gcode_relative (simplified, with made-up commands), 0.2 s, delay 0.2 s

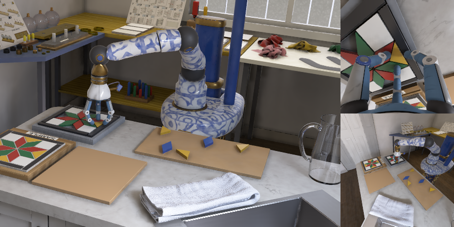R 514 -222 43, 0 0 -100, 88 48 0, 36, tips 0 -25 147, 23 13 147, -23 13 147. Base. Camera 2135 602 789, -88 -29 -36, -34 94 7

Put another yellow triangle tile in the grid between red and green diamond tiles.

G91 G1 X-3.6 Y12.0 Z17.1 A0.0 B0.0 C2.0 S40.8
M100 (thumb) 0.0 -3.6 0.0
M100 (index) 2.2 1.0 0.0
M100 (middle) -1.7 0.6 0.0
